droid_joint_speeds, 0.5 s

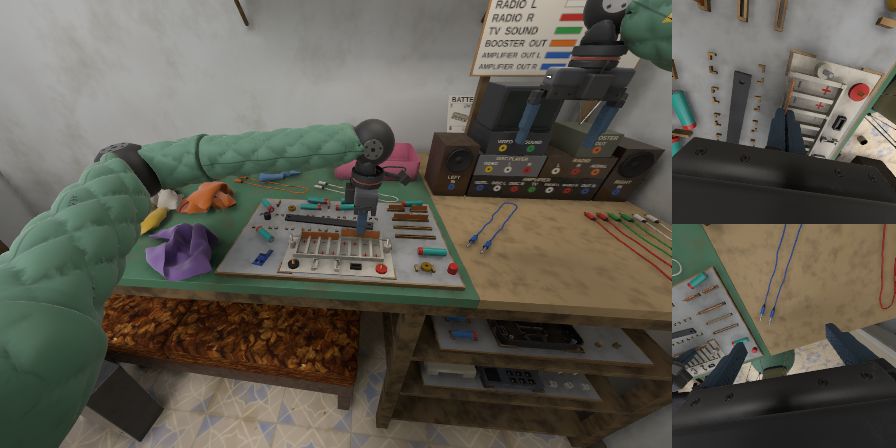R joints 100 52 -70 102 -78 115 -126, 727 -307 1087, 0 0 -100, 0 -100 0, 110. L joints 93 37 -83 118 95 -99 -1, 640 59 876, -1 5 -100, -99 -13 0, 1. Torso joints 456. Base. Camera 149 16 1232, 80 17 -57, 21 -98 0

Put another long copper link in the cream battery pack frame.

[0.00, 0.00, 0.00, 0.00, 0.00, 0.00, 0.00, 0.00, -0.05, 0.04, 0.02, 0.03, -0.04, 0.08, -0.02, 1.00, 0.000, 0.000, 0.000, 0.000]
